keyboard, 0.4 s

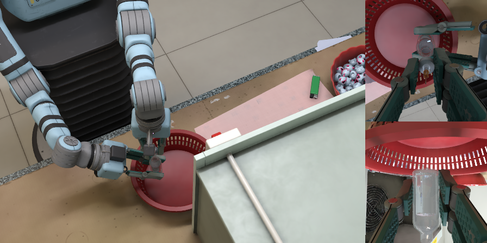R -75 1195 581, 89 46 4, -4 0 100, 29. L -75 1109 592, 0 100 0, -100 0 2, 18. Camera 1304, 0 86 52, 100 1 0

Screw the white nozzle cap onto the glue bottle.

R> x29 L> a1 f6 s4 k5 e1 l1 x18
